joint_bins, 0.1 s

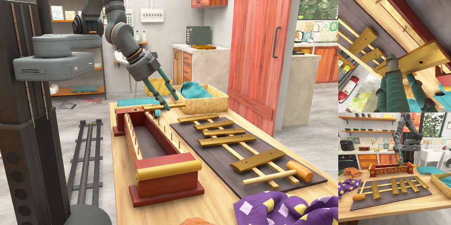R joints -51 99 41 121 68 39 -65, 520 -43 162, 50 25 -83, -76 -33 -56, 50. Torso joints 846. Base. Camera 655 -974 440, -13 94 -32, 99 14 0

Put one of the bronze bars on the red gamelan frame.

114 148 124 140 140 126 112 76 128 128 128 128
